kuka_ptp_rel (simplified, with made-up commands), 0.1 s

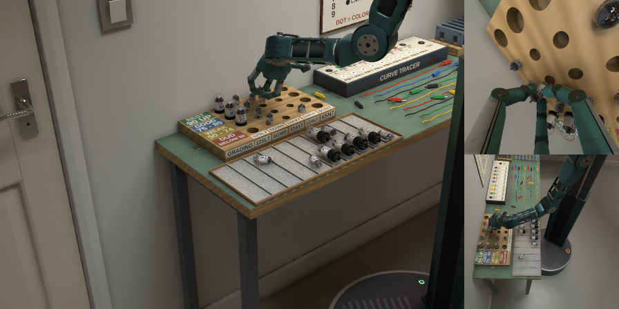R joints 35 12 71 -59 -64 -68, 400 -363 82, 25 -42 -87, 51 83 -25, 15, tips 0 -19 152, 9 5 150, -16 9 152. Torso joints 824. Base. Camera 588 1357 859, -4 -87 -49, -100 8 -4

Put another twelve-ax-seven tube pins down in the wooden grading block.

GRIP(1.2)
